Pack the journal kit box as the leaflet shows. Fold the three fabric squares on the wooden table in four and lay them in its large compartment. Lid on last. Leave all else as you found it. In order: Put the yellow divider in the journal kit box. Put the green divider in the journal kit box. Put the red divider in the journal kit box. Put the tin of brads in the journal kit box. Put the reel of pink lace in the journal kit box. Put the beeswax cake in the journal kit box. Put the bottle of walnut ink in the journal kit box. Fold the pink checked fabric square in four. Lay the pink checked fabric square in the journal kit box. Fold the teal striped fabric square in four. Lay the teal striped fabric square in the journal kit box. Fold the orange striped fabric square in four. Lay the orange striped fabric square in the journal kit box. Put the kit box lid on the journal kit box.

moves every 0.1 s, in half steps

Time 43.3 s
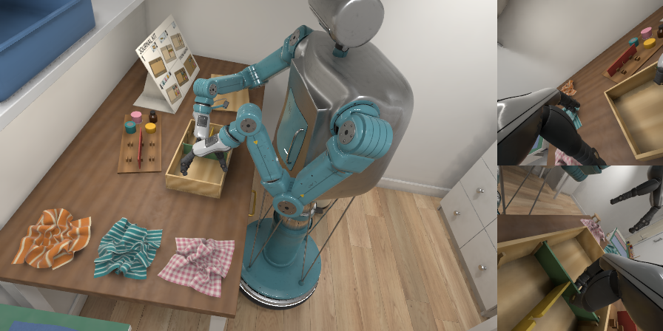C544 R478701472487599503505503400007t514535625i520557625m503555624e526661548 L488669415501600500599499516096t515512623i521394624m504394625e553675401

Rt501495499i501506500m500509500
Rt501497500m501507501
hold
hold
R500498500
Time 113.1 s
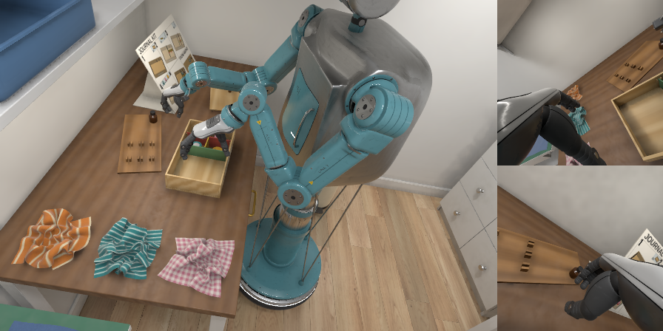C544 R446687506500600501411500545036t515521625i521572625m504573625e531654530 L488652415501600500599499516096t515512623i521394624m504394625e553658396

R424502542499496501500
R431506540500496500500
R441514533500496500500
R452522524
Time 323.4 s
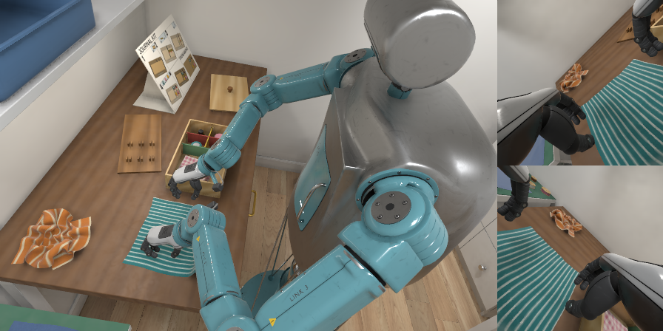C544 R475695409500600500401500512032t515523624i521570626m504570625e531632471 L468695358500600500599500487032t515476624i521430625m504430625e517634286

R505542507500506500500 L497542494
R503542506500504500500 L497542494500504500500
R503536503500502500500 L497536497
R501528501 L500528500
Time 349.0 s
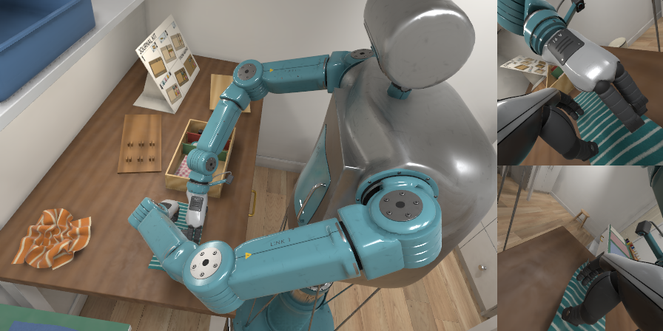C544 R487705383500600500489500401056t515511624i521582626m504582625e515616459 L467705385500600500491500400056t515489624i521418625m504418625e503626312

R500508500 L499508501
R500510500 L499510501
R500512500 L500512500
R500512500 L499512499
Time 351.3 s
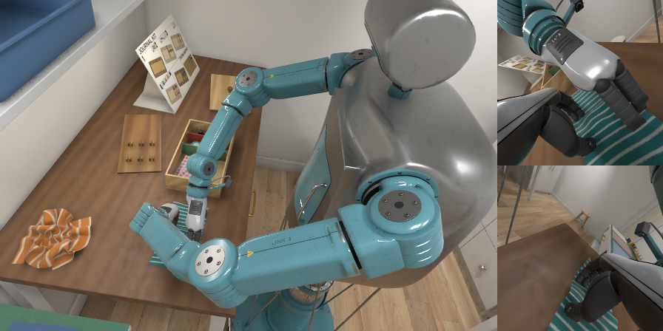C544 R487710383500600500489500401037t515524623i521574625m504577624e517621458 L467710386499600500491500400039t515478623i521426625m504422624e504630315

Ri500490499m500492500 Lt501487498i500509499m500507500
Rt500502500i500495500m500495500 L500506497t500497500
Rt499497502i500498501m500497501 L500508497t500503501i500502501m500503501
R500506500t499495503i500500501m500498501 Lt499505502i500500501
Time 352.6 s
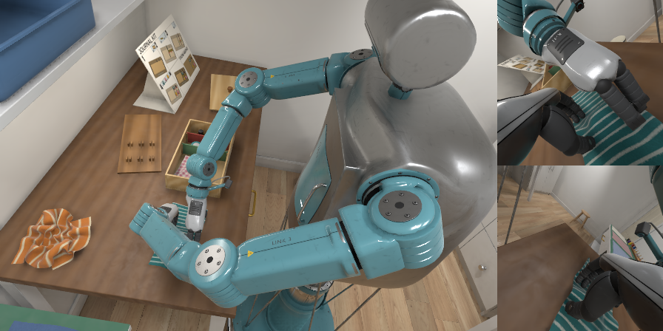C544 R487710383500600500489500401040t515520624i521575625m504575625e517622458 L466710386499600500491500400039t515480624i521426625m504426625e504630316

Rt500495501 Lt500503500i500498500m500499500
Rt500501500i501500500 Lt501496500i500502500
Rt501512499i500493500m500497500 Lt501489499i500506499m500503500
R501506501t502521496i500486498m500493499 Lt502482497i500511498m500505499
Rt502526493i499484496m500491498 Lt502477494i500514496m500507498
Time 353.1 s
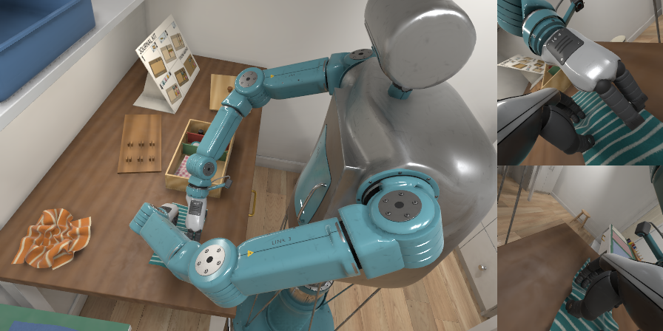C544 R487710383500600500489500401029t516528623i521571625m504573625e517622458 L466710386499600500491500400029t515473624i521430625m504428625e504629315

R501508501t502520493i500486496m500491498 Lt502480494i500513497m500507499
Rt501510497i500492498m500494499 Lt501490497m500505500
Rt500499502i500498501m500498501 Lt499500501i500502501m500502501
R501506501t499495504i500501502 L500508497t499504502i500500501
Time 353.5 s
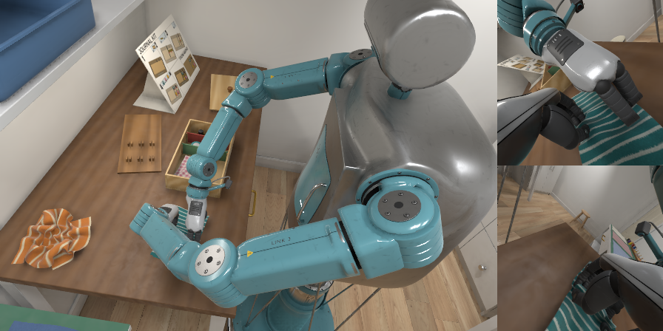C544 R487710383500600500489500401004t516543619i521560622m504565623e518622458 L467710386500600500491500400007t517460620i521439623m504435623e504630316

R501508501t499494503 Lt499505502i500499501m500500501
Rt500495502i500503501m500500501 Lt499505502i500498501
Rt500495502i500503502m500500502 Lt499505502
Rt500495502i500504502 Li500497501m500499501
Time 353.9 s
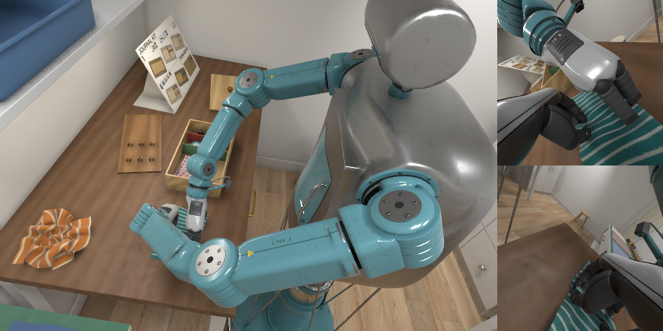C544 R487710383500600499489499401009t516538622i521560624m504564624e518622458 L467710386499600500491500400012t516465623i521439624m504435624e504630316

R501508501t500494502 Lt499504501
Rt499492502i500505501m500502501 L500510497t499506501i500495501m500498501
Rt499490502i500506501m500503501 Lt499508501i500494501
R502508504t499490502i501506501 Lt500508501
R502508504t500489502i501506501m500503501 L500508497t500508502i500494502m500497502
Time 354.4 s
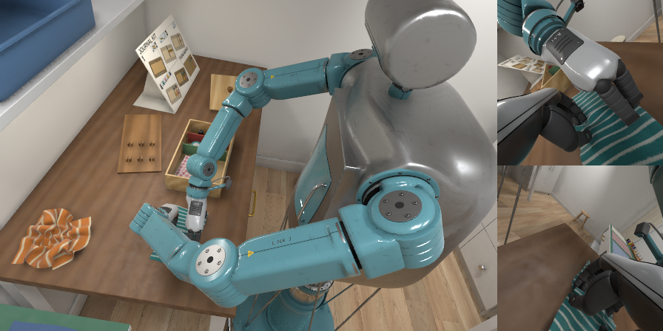C544 R487710383500600499489499401017t515533623i521564625m504565625e517622458 L467710386499600500491500400018t515469623i521436624m504435624e504630316

Rt500489502m500503501 Lt500508502
Rt500489501i500504501 Lt500507502i501495502
R500508503t500494501i500502501m500501501 L501510499t500502501i501498501m500499501
Rt500501500i500499500 L501510499t500496500i500502500m500501500
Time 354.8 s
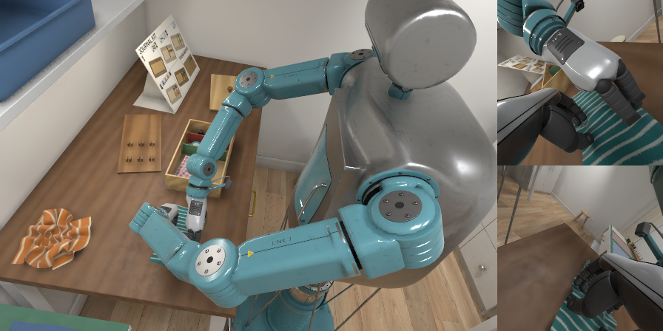C544 R487710383500600500489500401026t515527624i521568625m504567625e517622458 L466710386499600500491500400025t515474625i521434626m504433625e504629315

Rt501511498i500494498m500497499 Lt501489497i500506498m500503499
Rt502520495i499489497m500494498 Lt501484496i499509498m500505499
R501508501t502523492i499487495m500493497 L501508499t501488497m500504499
Rt502519493i499489496m500494498 Lt501486495i499509497m500504499
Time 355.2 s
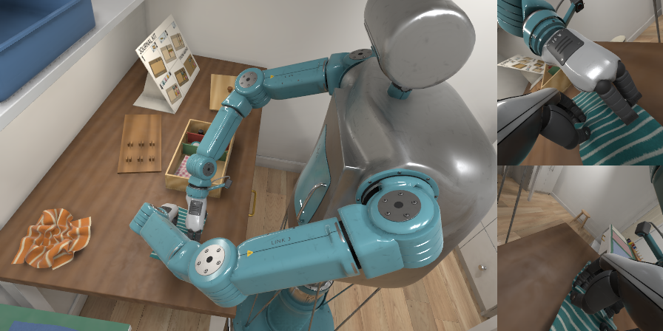C544 R487710383500600500489500401003t516542620i521559623m504562623e517622458 L467710386500600500491500400008t516462622i521440624m504438624e504630316

Ri500492497m500495499 Lt501485494i500510496m500505498
R501504501i500492498 L500508497t501489496i500509497m500504499
R501506501t501510496 Lt500494498i500506498m500502500
R503508500t501508497i500493498 L500508497t500496499i500504499
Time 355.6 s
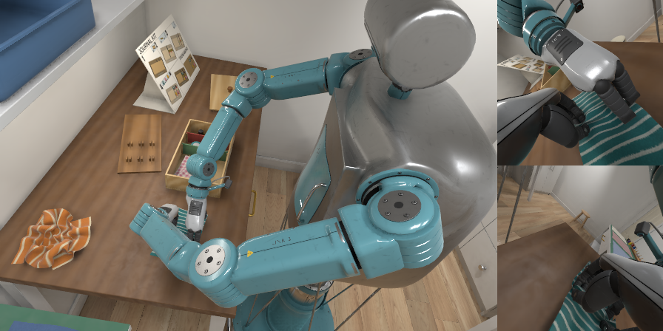C544 R487710383500600499489499401001t516543620i521558623m504561623e518622458 L467710386500600500491500400002t517458621i521443623m504441623e504630316

Rt500505499i500496499m500497500 Lt499498500i500503500m500500501
Rt500501500i500498500m500499500 Lt499501501i500501501
R501510501t500499501i500500501m500500501 L500510497
Rt501506498i500496499m500497500 Lt500495499i500504499m500501500
R503508503t501510496i500494498m500496499 L500510497t500493498m500502500
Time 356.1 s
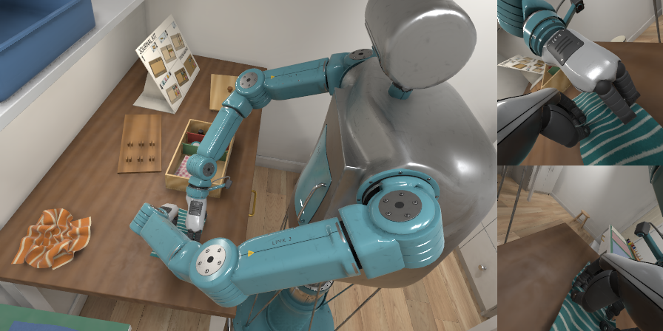C544 R487710383500600499489499401001t516542622i521557623m504559624e518622458 L467710386500600500491500400002t516460622i521444624m504441624e504630316

Rt502516493i499490496m500494498 Lt501486495i499509497m500504499
Rt502516493 Lt502482492i499512495m500506498
Rt502516493 Lt502481492i499513495
Rt502516493i500489496 L500508497m500506498
Rt502517493m501494498
hold
Lt502481492i500514495m501506498
Ri500488496m500493498
hold
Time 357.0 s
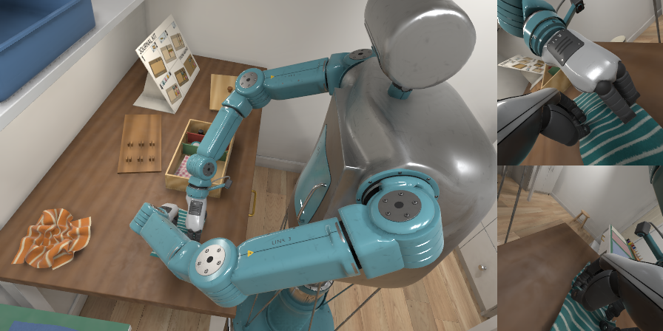C544 R487710383500600499489499401000t516543622i521557624m504559624e518622458 L467710386500600500491500400000t517459623i522444624m504443624e504630316

Rt502517492 Lt501480491i498515494m500507497
R503510503t502518492i499488495
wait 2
Rt502519492 Lt502479491
hold
R503506503i499487495m501493497 L498506496
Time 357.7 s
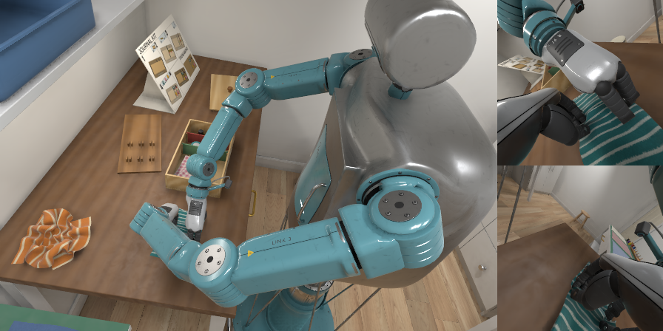C544 R487710383500600499489499401000t517543622i521556624m504557624e518622458 L467710386500600500491500400000t516459623i521444625m504444624e504630316

R503502503 L498502496
R503496503 L498496496
R503486500 L500486497
R501474499 L499474499
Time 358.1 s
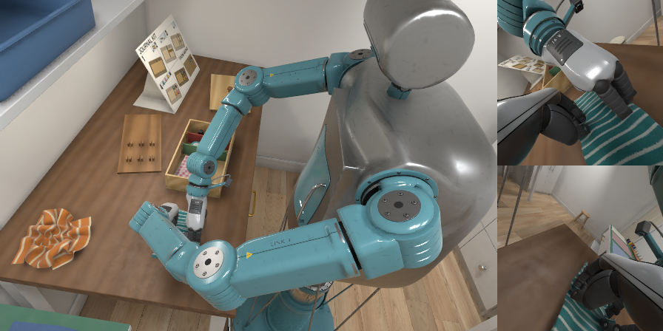C544 R487708383500600500489500401000t517543623i522556624m505556624e517621458 L467708385500600500491500400000t516459623i521444625m504444624e504629314

R500468500501502501500 L497466500
R501466501t501520491m500494498 L497466500
R501464501 L499466501
R501464501496500499500 L500464500
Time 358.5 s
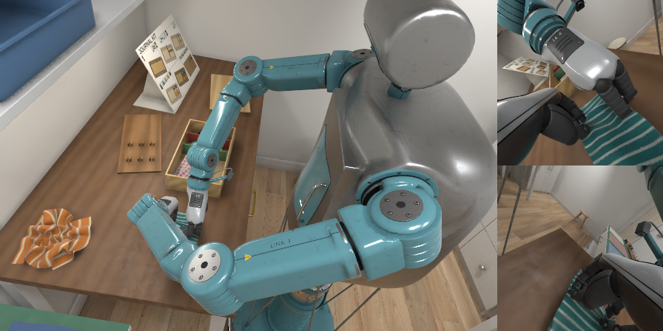C544 R487700383499600500489500401000t516543623i522556624m505556624e515615461 L467700385500600500491500400000t516459623i521444625m504444624e502625310

R501464501493500499500i498486494 L500464500
R502464504489502501500e506486527 L499464501
R500464506485502502500e510492533 L497464500
R500466506483500501500m500494497e516502536 L497464500
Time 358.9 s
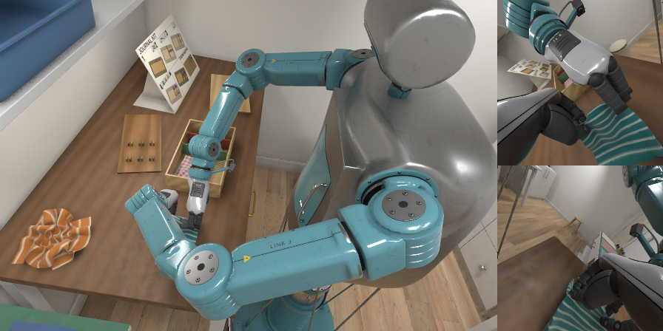C544 R487692384498600491488491401000t515543623i519557624m504556624e516612467 L466693385499600500491500400000t516459623i521444625m504444624e500621307

R500466503483500501500 L499464501
R500466503485502502500 L499464501e490474493
R500468506485502502500 L499466501
R502472504486500501500 L499472501
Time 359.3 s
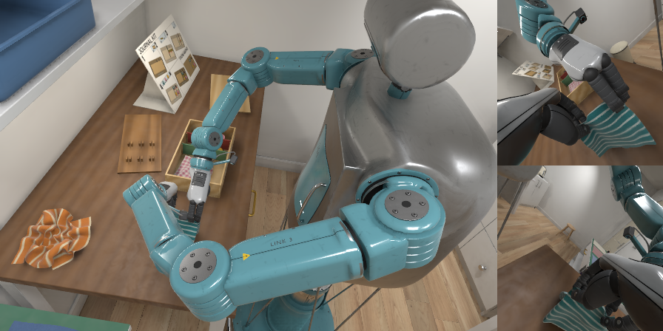C544 R487685384497598479487479403000t515543623i519557624m504556624e520613473 L466685386500600500491500400000t516459623i521444625m504444624e499616305

R500480503489500501500 L499478501
R499488501 L497484500
R500492500497500500500
R500496500497500500500 L500498500
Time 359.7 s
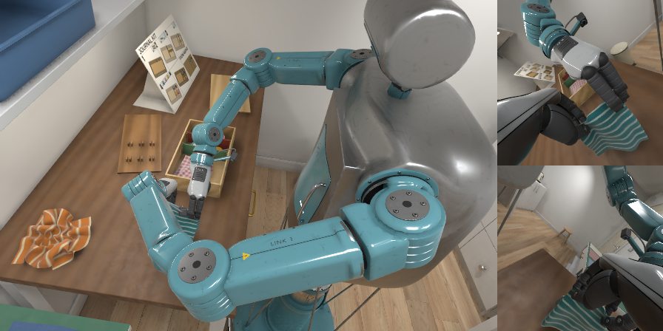C544 R487682384497597475487475404000t515543623i519557624m504556624e522614476 L466683386500600500491500400000t516459623i521444625m504444624e498615305

R501500501
hold
hold
hold
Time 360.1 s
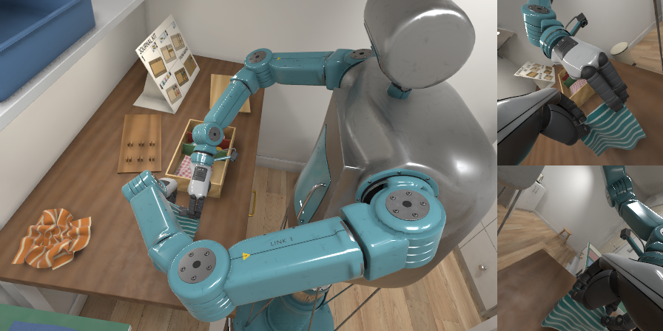C544 R487682385497597475487474404000t515543623i519557624m504556624e523615476 L466682386500600500491500400000t516459623i521444625m504444624e498615305

hold
hold
hold
hold
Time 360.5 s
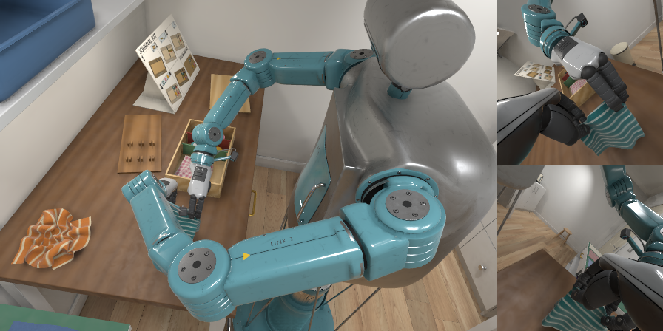C544 R487683385497597475487474404000t515543623i519557624m504556624e523615476 L466682386500600500491500400000t516459623i521444625m504444624e498615305

hold
hold
hold
hold
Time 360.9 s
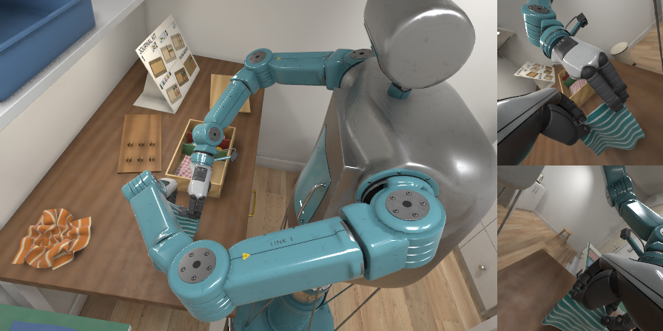C544 R487683385497597475487474404000t515543623i519557624m504556624e523615476 L466683386500600500491500400000t516459623i521444625m504444624e498615305

hold
hold
hold
hold
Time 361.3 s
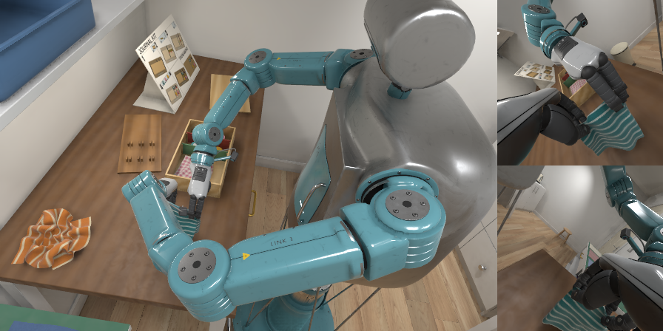C544 R487683385497597475487474404000t515543623i519557624m504556624e523615476 L466683386500600500491500400000t516459623i521444625m504444624e498615305

hold
hold
hold
hold
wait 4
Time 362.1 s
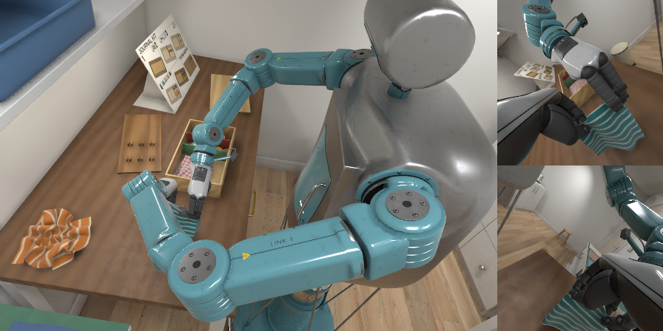C544 R487683385497597475487474404000t515543623i519557624m504556624e523615476 L466683386500600500491500400000t516459623i521444625m504444624e498615305

hold
hold
hold
hold
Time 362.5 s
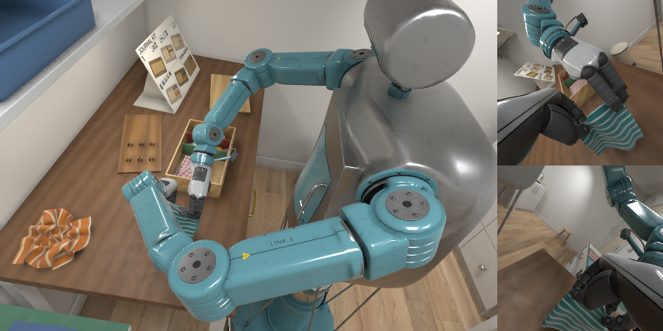C544 R487683385497597475487474404000t515543623i519557624m504556624e523615476 L466683386500600500491500400000t516459623i521444625m504444624e498615305

hold
hold
hold
hold
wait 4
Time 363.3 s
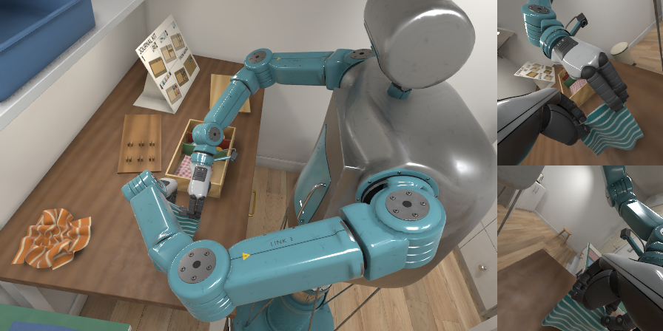C544 R487683385497597475487474404000t515543623i519557624m504556624e523615476 L466683386500600500491500400000t516459623i521444625m504444624e498615305

B500499500
B500492500
B501479500
B502465501
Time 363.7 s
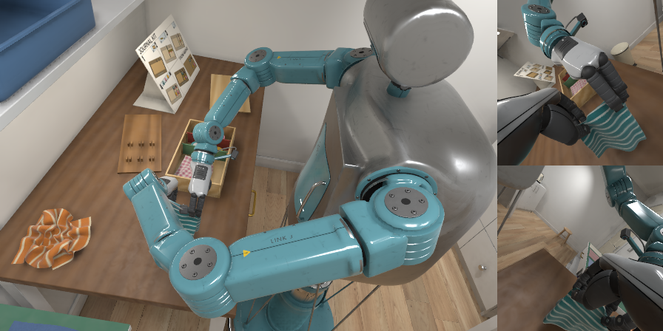C544 R487683388497597475487475404000t515543623i519557624m504556624e523615480 L466683389500600500491500400000t516459623i521444625m504444624e498615309

B502453501
B502445501
B502442501
B502442501
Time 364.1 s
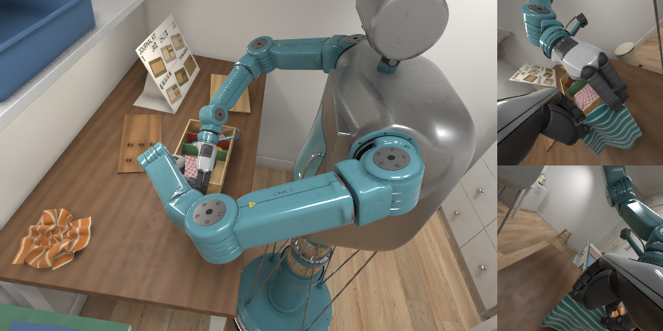C544 R489682411497597475488474404000t515543623i519557624m504556624e525615503 L468682412500600500491500400000t516459623i521444625m504444624e501615331

B502446501
B502455500
B501466500
B501480500
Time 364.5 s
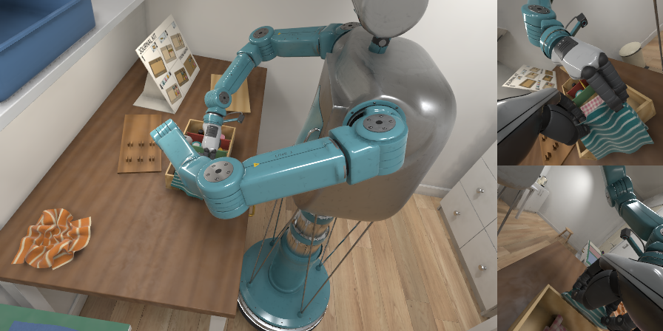C544 R491683432497597474488474404000t515543623i519557624m504556624e526615524 L470683433500600499491499400000t516459623i521444625m504444624e502615352

hold
hold
L498500496
hold
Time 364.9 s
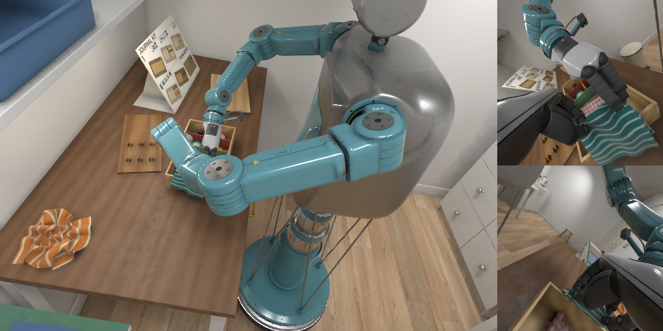C544 R490683433497597475488475404000t515543623i519557624m504556624e526615525 L470683434500600500491500400000t516459623i521444625m504444624e502615353

hold
hold
hold
hold
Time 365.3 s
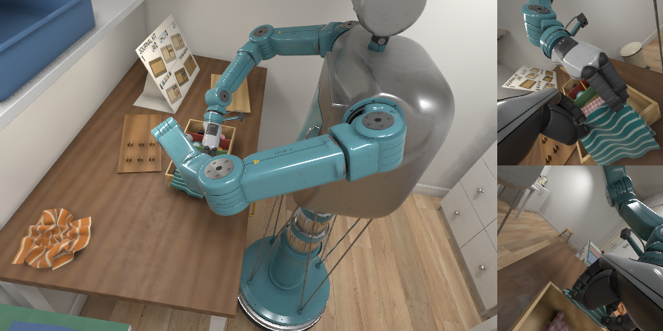C544 R491683433497597475488475404000t515543623i519557624m504556624e526615525 L470682434500600500491500400000t516459623i521444625m504444624e502615353

hold
hold
hold
hold
R500500500 L500500500
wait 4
R500500503 L500500503
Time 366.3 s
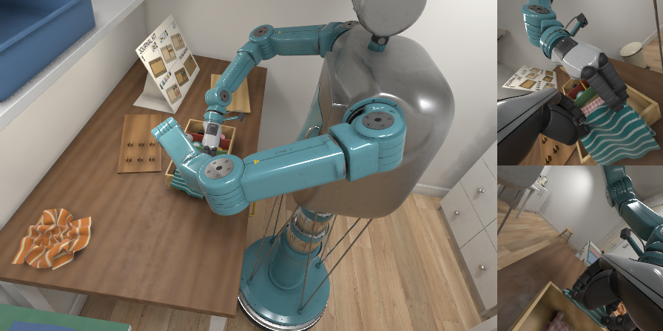C544 R491683433497597475488474404000t515543623i519557624m504556624e526615525 L470682434500600500491500400000t516459623i521444625m504444624e502615353

R502502504 L500502506
R503504511 L502504510
R505506515497500500500 L505506515
R507508519496502502500 L505508521500502500500
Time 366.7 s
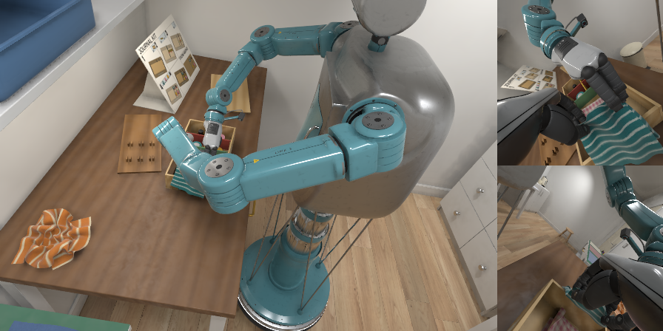C544 R491683435497597474488474404000t515543623i519557624m504556624e528616527 L470683436500600500491500400000t516459623i521444625m504444624e502615355

R505510524496502502500 L507510525
R506512527 L507510525500502500500
R506512527497502500500 L508510526
R507512525497502500500 L508510526500502500500
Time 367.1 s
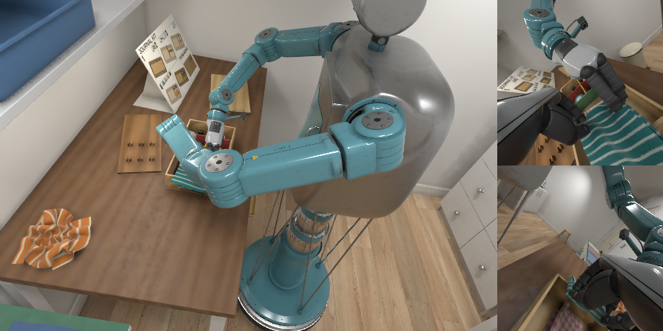C544 R492686440496596472487471405000t515543623i519557624m504556624e533619531 L472685442500600500490500401000t516459623i521444625m504444624e502617360

R506510527494502500500 L507512528
R504512528494500500500 L506514527
R504514528494500500500 L504514525
R504514525494500500500 L504514525
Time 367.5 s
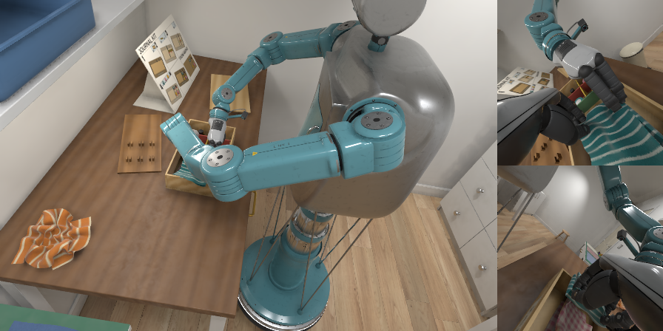C544 R493688446495595468486468406000t515543623i519557624m504556624e538623534 L473688447500600500489500401000t516459623i521444625m504444624e503619365

R503516527496500502500 L504514525
R503516527496500502500 L503514527
R504516525494500500500 L503516527
R503518524494500500500 L503518524
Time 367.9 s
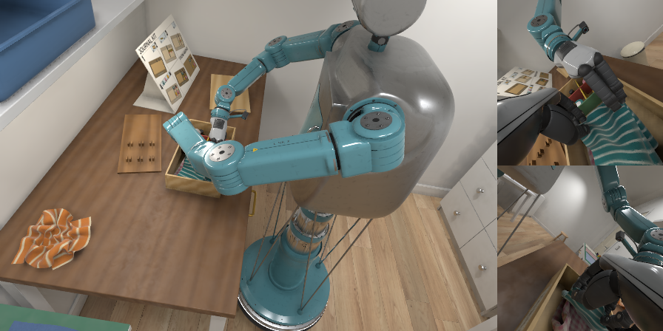C544 R494691451495593464487464408000t515543623i519557624m504556624e544627536 L474691453500600500489500401000t516459623i521444625m504444624e504621372

R503520524494500500500 L503518524
R502520521 L502518521
R502520521496500502500 L502520518
R501518517e510508501 L502518515
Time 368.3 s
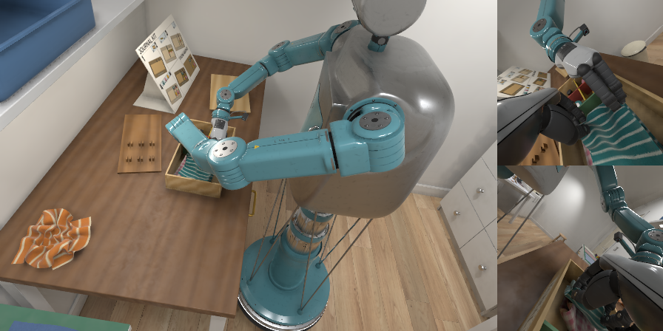C544 R495695456494592461487461409000t515543623i519557624m504556624e548631537 L475695457500600500489500401000t516459623i521444625m504444624e506623378

R502516513497500500500e506504500 L501514514
R500510508 L499510510
R500506506 L500506506
R500502503
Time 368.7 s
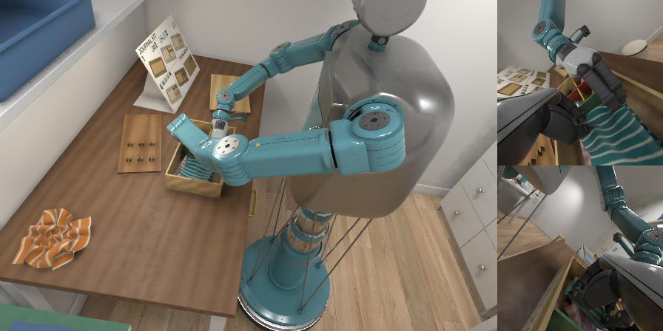C544 R495698458494591460487460409000t515543623i519557624m504556624e549631537 L475698460500600500489500401000t516459623i521444625m504444624e507624381

hold
hold
L500500500
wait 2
L500502500
R500502497503502500500t502512494i501491496m500497498 Lt501486494i499510496m500503498
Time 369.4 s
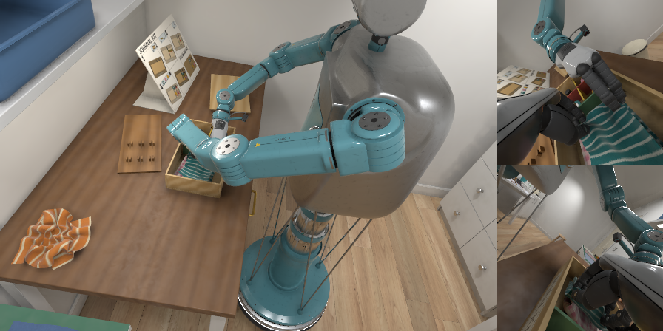C544 R495698458494592460487460409000t515543623i519557624m504556624e549631537 L475698460500600500489500401000t516459623i521444625m504444624e507624381

R498504496504502498500t501498500i502500500m500503500 L499504499t499500499i500500499m500497500
R498502496504500498500t500489502i502506501m500507501 L499504499501502499500t499510501i500494500m500493501
R499500499503500500500t500487502i501507501m500507501 Lt499512502i501492501m500493501
R500500500t500488502i500506501 L500500500500500500500
